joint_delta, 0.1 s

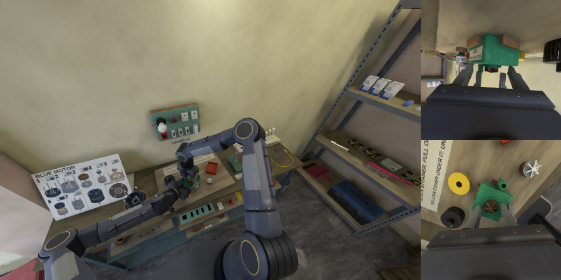R joints 8 57 30 91 -57 58 -76, 506 -98 796, 0 0 -100, -80 -60 0, 43. L joints 37 98 59 110 -163 35 59, 498 -90 781, 55 -70 -45, 79 62 0, 76. Torso joints 476. Base. Camera 48 -32 1497, 68 -29 -67, -39 -92 0

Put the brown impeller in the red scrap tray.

R501508494500494492503500 L491497488490515507498500 T499 B500500500
